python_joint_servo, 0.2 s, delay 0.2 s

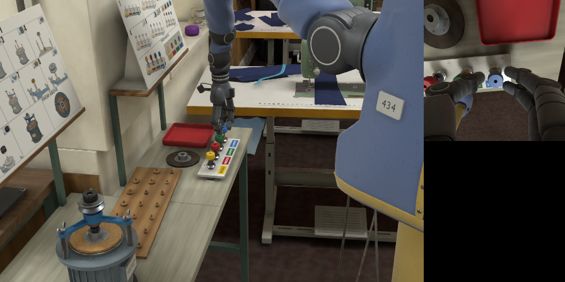R joints 1 120 -112 105 18 15 -125, -107 -901 82, -1 0 -100, -87 -49 1, 33, tips 0 -29 177, 15 27 178, -15 27 178. Torso joints 747. Base. Camera 1063 538 936, -55 -71 -44, -78 63 -4
arm.servo_j([0.025, 2.088, -1.963, 1.830, 0.320, 0.260, -2.189])
arm.gripper.move(0.033)
arm.move_thumb(0.000, -0.029, 0.177)
arm.move_index(0.015, 0.027, 0.178)
arm.move_middle(-0.015, 0.027, 0.178)
torso.move(0.747)
base.move(0.000, 0.000, 0.000)

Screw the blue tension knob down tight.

arm.servo_j([-0.002, 2.084, -1.956, 1.830, 0.342, 0.259, -2.302])
arm.gripper.move(0.031)
arm.move_thumb(0.000, -0.027, 0.177)
arm.move_index(0.015, 0.025, 0.178)
arm.move_middle(-0.015, 0.025, 0.178)
